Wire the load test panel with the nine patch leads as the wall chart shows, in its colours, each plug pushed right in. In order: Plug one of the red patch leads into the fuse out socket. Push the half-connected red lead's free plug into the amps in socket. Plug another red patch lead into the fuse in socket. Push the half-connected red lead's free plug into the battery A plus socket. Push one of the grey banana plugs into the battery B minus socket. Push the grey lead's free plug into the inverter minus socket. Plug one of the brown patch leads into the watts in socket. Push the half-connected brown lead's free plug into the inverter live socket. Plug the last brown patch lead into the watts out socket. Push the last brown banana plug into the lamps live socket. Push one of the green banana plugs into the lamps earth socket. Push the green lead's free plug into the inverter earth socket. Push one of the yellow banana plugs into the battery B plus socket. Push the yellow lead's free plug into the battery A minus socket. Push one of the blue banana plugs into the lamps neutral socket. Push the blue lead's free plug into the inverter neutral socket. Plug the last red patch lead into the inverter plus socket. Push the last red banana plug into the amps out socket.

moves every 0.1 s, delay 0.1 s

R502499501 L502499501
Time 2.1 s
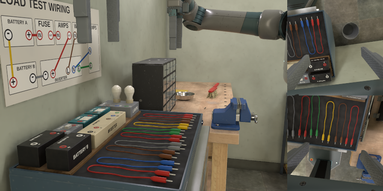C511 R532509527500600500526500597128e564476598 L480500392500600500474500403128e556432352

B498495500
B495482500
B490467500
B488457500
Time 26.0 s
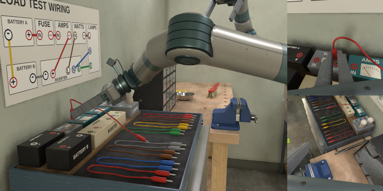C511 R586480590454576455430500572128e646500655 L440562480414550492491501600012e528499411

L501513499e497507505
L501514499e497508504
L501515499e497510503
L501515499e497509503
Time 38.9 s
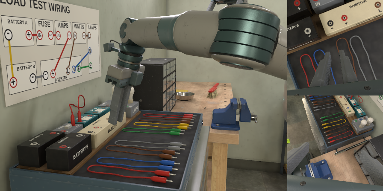C511 R586480590454576455430500572128e646500655 L482560450480597510546500589022e546498374

L555505440484494467500e499500501
L552511444485495468500e497506501
L548517449486495470500e496512500
L540522457489496474500e496513500
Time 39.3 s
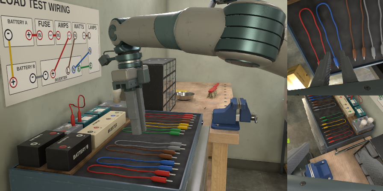C511 R586480590454576455430500572128e646500655 L500562430517598493540500592022e548498373

L532523466491496479500e496514500
L522520476494497486500
L515515485496499492500
L508508492
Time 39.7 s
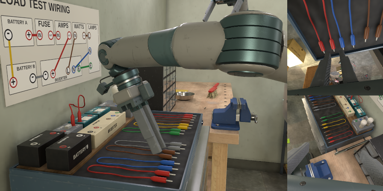C511 R586480590454577455430500572128e646500655 L512570417542589484536500593022e547502372

L504504496499500498500
L502501499
hold
L501499500
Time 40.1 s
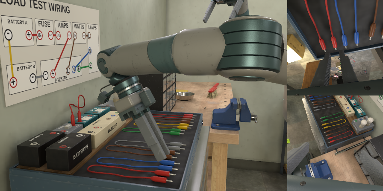C511 R586480590454576455430500572128e646500655 L514572415546587482535500594022e547504371

L501500500
L501503500500499500500
L501509500500498500500
L501516500500497499500
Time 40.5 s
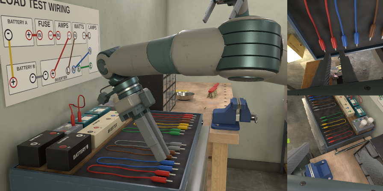C511 R586480590454576455430500572128e646500655 L514573415546587482535501594022e547504371

L500521500500497499500
L500522500500497499500
L501519500
L501513500
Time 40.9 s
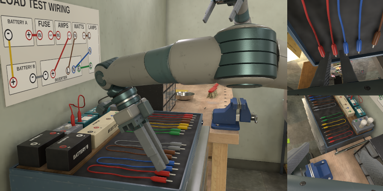C511 R586480590454577455430500572128e646500655 L513580416548586484532500595022e546507372

L502509499
hold
hold
hold
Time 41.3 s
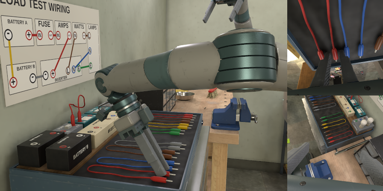C511 R586480590454577455430500572128e646500655 L514583415548586484531500595022e546509372

L500499500500500500479
hold
L501499500
hold
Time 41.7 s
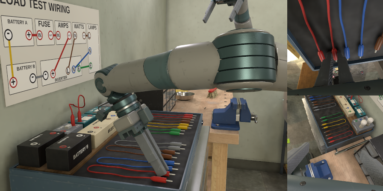C511 R586480590454577455430500572128e646500655 L513583416548586484531500595012e545509372

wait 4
L501499500
hold
L501499501
hold
hold
hold
L501496499
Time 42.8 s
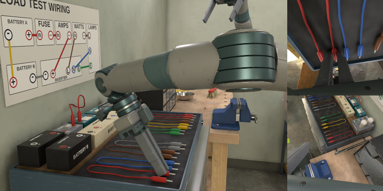C511 R586480590454577455430500572128e646500655 L514583416548586484531500595012e545509372

L500491500500500501500
L496484502501501503500
L491479506502501507500
L483474510504502512500
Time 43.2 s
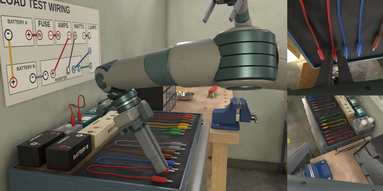C511 R586480590454577455430500572128e646500655 L513580416546587484532500595012e546508372

L474472515506503517500
L465471521508505522500e505484499
L457473526510506526500e506484498
L453474530512506529500
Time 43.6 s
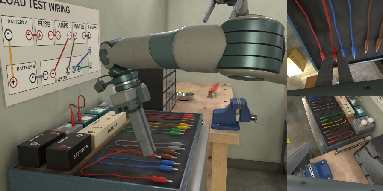C511 R586480590454577455430500572128e646500655 L503571422527596489535500594012e547503371

L451474531513506531500
L450474531514506531500
L449474531515506531500
L449477532516506531500
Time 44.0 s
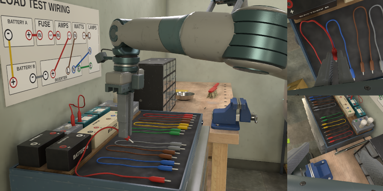C511 R586480590454576455430500572128e646500656 L486562432492600503542501591012e550500369

L448481533516506531500e506510490
L448486534517507530500e505514490
L448491535517507530500e502516493
L448495535518507530500
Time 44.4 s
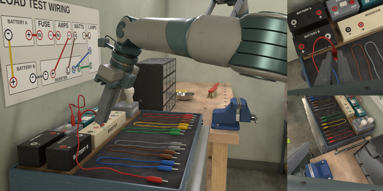C511 R586480590454577455430500572128e646500655 L468556444459589522548500588012e552503366

L448497535518506529500
L450500534517506526500
L453502533515505523500
L459506529512504518500
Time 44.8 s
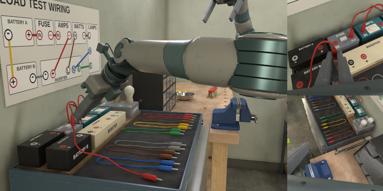C511 R586480590454577455430500572128e646500655 L450555456437566541554500584012e551510365

L466508524509503513500e484517516
L475510517506502508500
L483510511
L491509506
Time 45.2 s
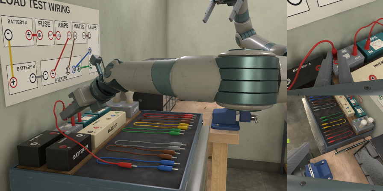C511 R586480590454577455430500572128e646500655 L438558464430552549558500582012e546516369

L496506503
hold
hold
hold
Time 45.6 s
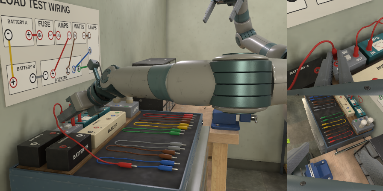C511 R586480590454577455430500572128e646500655 L436560465430551550558500582012e544518371

hold
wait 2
L501501500
L500503500
L500506500
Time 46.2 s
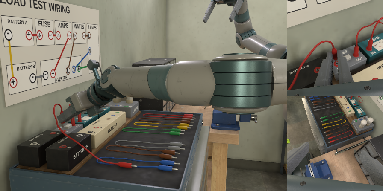C511 R586480590454577455430500572128e646500655 L436561465430551549557500582012e544518371

L500508499
L501511499
L501513500
L501514500
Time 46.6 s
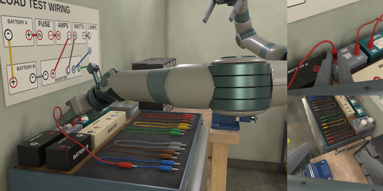C511 R586480590454577455430500572128e646500655 L436563465430551549557500582012e544520372

L501515499
L501515499500500500500
L501514499
L501513499
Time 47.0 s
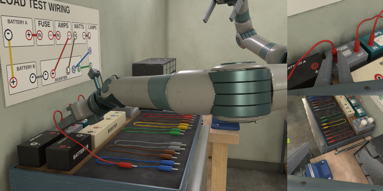C511 R587480590454576455430500572128e646500655 L436566465429549550558500582012e544522371

hold
L501504499
L501499499e498494503
L501498499e498493503
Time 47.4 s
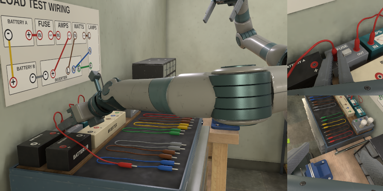C511 R587480590454576455430500572128e646500655 L436567465429549550558500582012e544523371

Le498494503
hold
hold
hold
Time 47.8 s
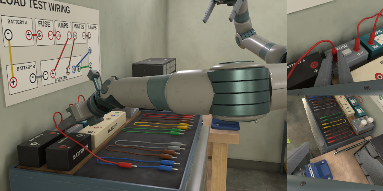C511 R586480590454577455430500572128e646500655 L436567465429550550558500582012e544522372

L501497500500500500515
L501497500500500500510
hold
hold
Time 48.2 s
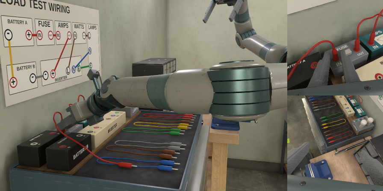C511 R586480590454576455430500572128e646500655 L436567465429550550558500582022e544521372

L502499499
L503497498
L506494496
L511488492499499499500
L516484488498499498500
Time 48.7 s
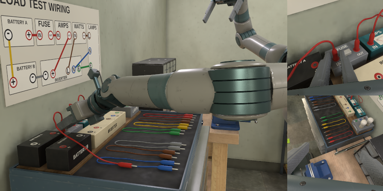C511 R586480590454577455430500572128e646500655 L437566464429551550558500582022e544521371

L522482485496498494500
L526484480493497490500
L530487478490496484500
L532491476487495480500e502471503
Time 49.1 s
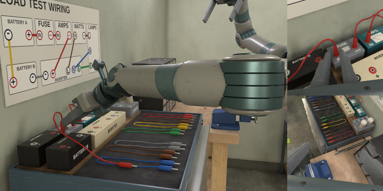C511 R586480590454576455430500572128e646500655 L443561460431556546556500583022e548517367

L534496475484494475500e496468512
L535498474483494473500e492468518
L536501474483494471500
L537501474484493470500
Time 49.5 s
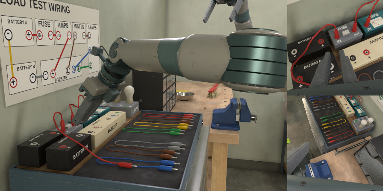C511 R586480590454577455430500572128e646500655 L454559451446578531550500587022e549507368

L537501474484493470500
L538501474484493469500
L537503475485493469500
L537505476486493469500
